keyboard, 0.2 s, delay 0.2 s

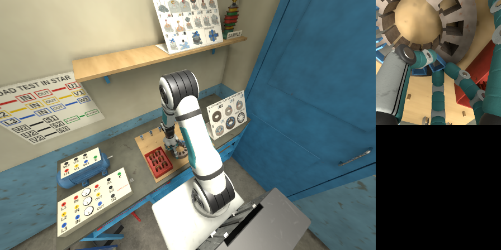R -116 819 503, 2 100 1, -99 2 -12, 16, tips 0 -17 147, 89 -29 144, 10 13 146, -9 11 146, -89 -29 145. Base. Camera 886, 0 75 66, 100 0 0

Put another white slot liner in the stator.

> z4 thumb 0 -1 0 middle 1 1 0
